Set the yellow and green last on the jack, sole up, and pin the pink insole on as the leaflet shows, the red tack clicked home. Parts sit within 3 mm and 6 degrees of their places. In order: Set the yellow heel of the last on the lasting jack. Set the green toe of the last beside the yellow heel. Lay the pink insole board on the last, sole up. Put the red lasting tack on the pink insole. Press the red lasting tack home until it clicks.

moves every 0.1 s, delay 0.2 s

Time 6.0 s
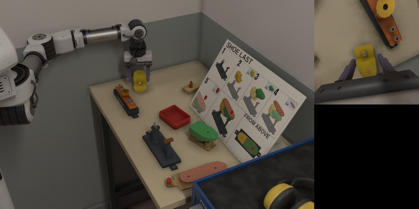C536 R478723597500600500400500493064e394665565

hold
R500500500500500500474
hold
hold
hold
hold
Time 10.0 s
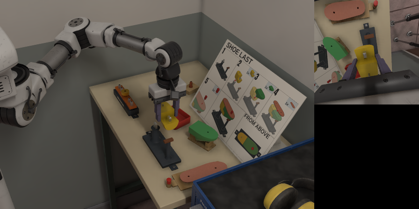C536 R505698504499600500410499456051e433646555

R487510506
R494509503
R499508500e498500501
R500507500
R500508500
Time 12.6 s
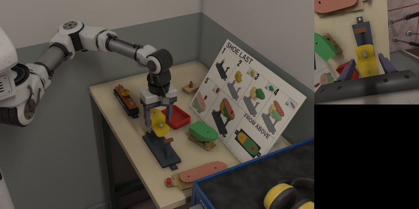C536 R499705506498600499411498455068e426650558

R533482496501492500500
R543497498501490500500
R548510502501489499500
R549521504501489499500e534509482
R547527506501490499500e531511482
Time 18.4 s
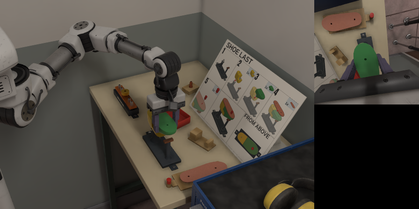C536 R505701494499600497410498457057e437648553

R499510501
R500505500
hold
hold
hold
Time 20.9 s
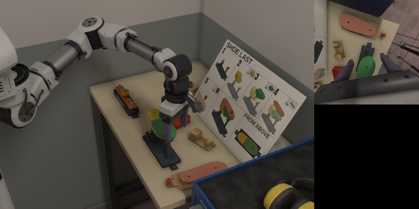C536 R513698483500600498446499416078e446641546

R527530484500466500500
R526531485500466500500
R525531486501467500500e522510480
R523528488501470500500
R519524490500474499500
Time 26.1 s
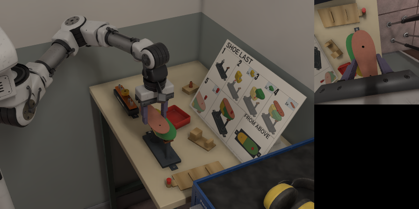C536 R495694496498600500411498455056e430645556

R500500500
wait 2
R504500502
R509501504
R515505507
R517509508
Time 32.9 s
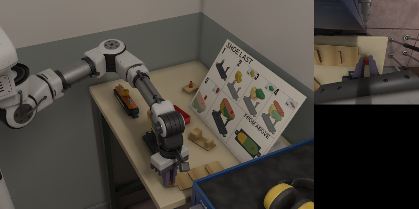C536 R507728459499600499423498437014e461657536

R500482501
R500473505e495483502
R499464510
R499456517
R498454523
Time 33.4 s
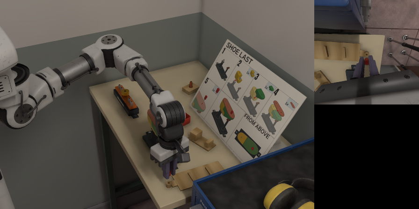C536 R507718460499600499423499436014e460653536

R499456531500500499500e476480516
R499462536e473483518
R498473540500500499500e472491519
R498485540500500499500e473497518
R499495532
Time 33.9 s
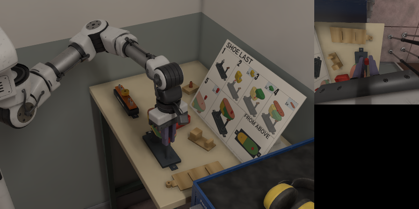C536 R506696475501600498423499437014e450643544

R500499521
R500501510
hold
hold
hold
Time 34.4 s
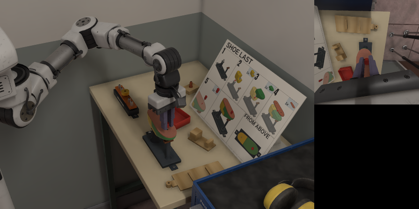C536 R506694487501600498423500437014e441643550

hold
R500500503
R501500507500500499500
R501502509
R501504509
R501506506
R501507503
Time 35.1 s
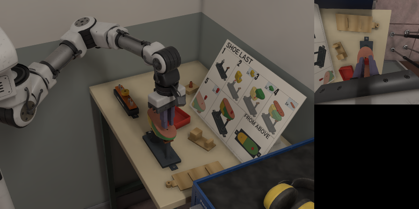C536 R506694489502600498423501437014e439644551

R500507501
R500507500
R500507500
R500509500
R500513500e499502501
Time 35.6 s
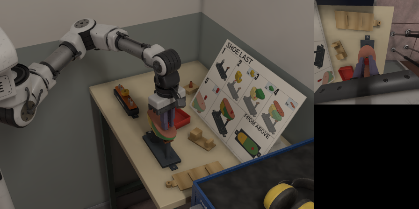C536 R506697491502600499423501437014e439646552

R500515500e500504501
R500516500
hold
hold
hold
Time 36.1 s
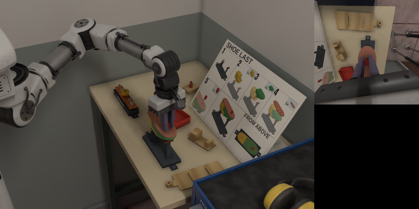C536 R507698490504600499423502437015e439645552

hold
R498506501
R498501501499500501510
hold
R499501501
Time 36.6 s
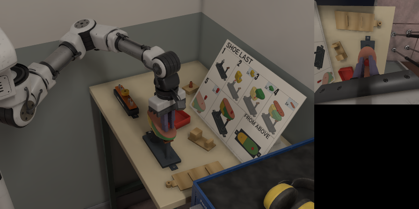C536 R507699490503600498423501437014e439646552

hold
hold
hold
R500499500
R500495499501500501500
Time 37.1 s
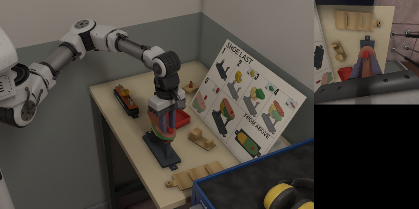C536 R506699491503600498423501437024e438646552

R500491498501500502500
R499489498501500502500
R499490499500500502500
R499493499
R500497499500500501500
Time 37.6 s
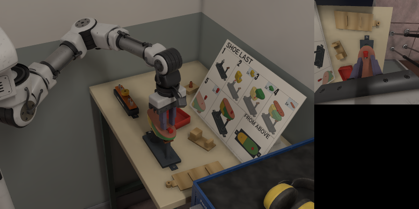C536 R506695490500600499423500437024e439644551

hold
hold
hold
R501500500504501503508
R501500499509502505500e516487486
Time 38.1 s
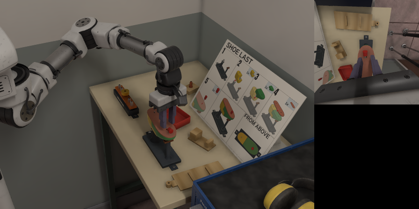C536 R506694490499600499423499437024e440644550

R502501497513503508500
R502501497515504510500
R502500497516504510500
R502499497516504510500e526485471
R502499497516504510500
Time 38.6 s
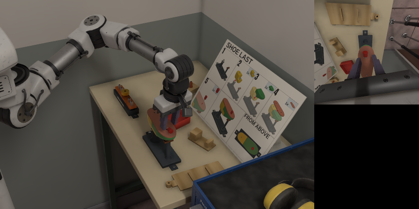C536 R507694489489598515420500440032e449638543

R502500497516504510500
R502500497516504510500
R502501496516504510500e523494468
R502501496516504510500e519485464
R502500496516504510500e516477458
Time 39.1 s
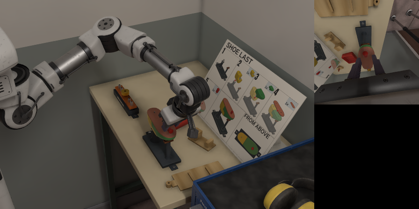C536 R508694488473585546415502447032e462634528

R502500497516504510500e514476454
R502500497515503510500e512479453
R502500497513503508500e510485457
R502500497511503506500e508490465
R501500499506502504500
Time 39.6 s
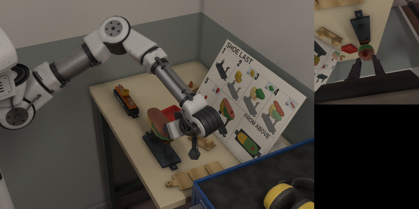C536 R509695486463563569412500453032e470624506

hold
R500501501500500500500
hold
hold
hold
hold
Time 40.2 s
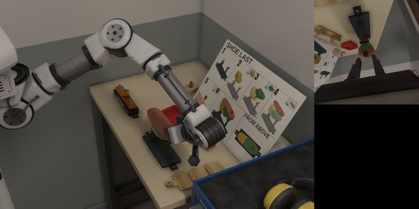C536 R509695485462555574411500455032e472622497

R499504502499500500496e499499500
R498507505e498499502
R497509506
R497507506499500499500
R498505503
hold
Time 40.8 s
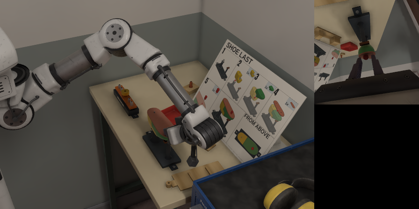C536 R508697487462556574411500455028e472622498

R500500500
R500500500500500500472
hold
R500500500
hold
hold
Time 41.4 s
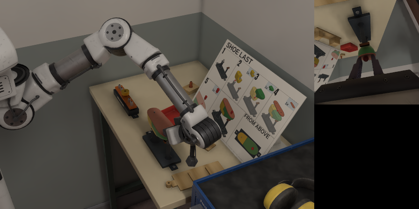C536 R508698488463557573411500455020e471622499

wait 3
R500497500497501499500
R500495501493501497500e492495516
R499494502488500494500e487496528
R499495502485500492500e483499536
R499496503484500492500e481502539
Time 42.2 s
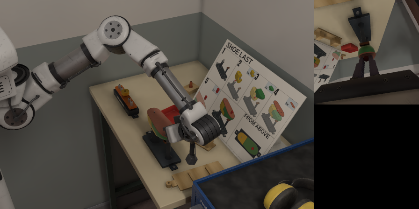C536 R508697488464561571410500456014e470621502

R499497502483500492500e481506540
R498499502483500492500e480508539
R498499502483500492500
R499499502483500492500e478511535
R499499501483500492500e478518537
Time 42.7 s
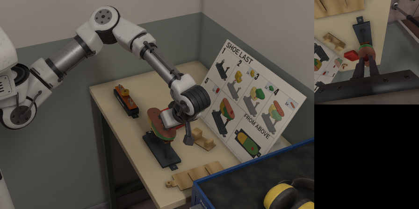C536 R507695489475583550410500456014e461622521

R499500502483501492500
R499499502484501491500
R499499502484500491500
R499500501483500492500
R499501501483500492500
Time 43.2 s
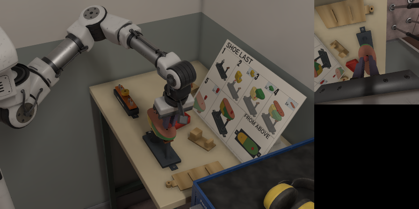C536 R507695490487596526410499457014e449629538

R499500501483501492500
R499500501483501492500e472522523
R499500501483500492500
R499501502483500492500
R499501501483500492500
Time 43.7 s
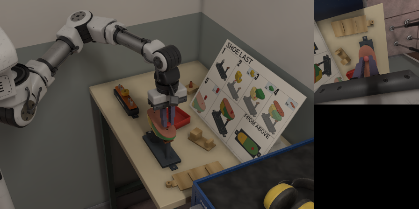C536 R506694490503600493410500457014e435639552

R499501501483501492500
R499501501484501492500e474532513
R499500501485500492500
R499500501488500494500
R500500500493500497500
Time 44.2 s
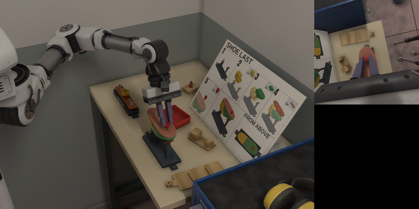C536 R506695491517592464409500458014e422655561

hold
hold
hold
hold
R500501501
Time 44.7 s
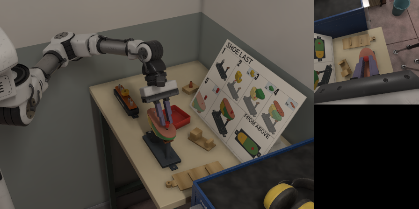C536 R506694491522586454410501457014e417662562

R500502501
R500503501
R500504500
R500504500
R500504500
hold
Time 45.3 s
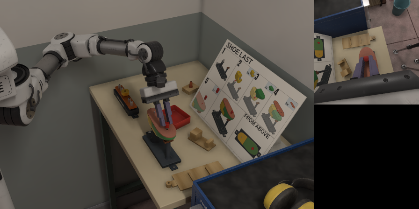C536 R506696491522586454410501457014e417663562

hold
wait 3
R500504500
R500506499
R500507499
R501507499
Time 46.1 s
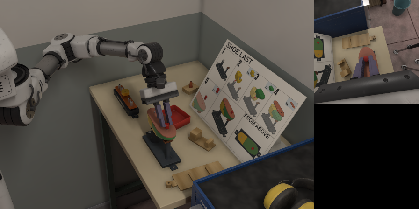C536 R506696491522586454410501457014e416664563

R501508499
R501509499
R500510499
R500510499e501499501
hold
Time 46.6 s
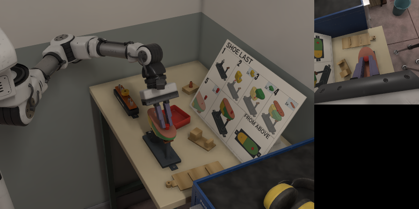C536 R506698491523586454410501457014e416665563

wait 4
R500504499
R500501500
R500499500
R500497501
hold
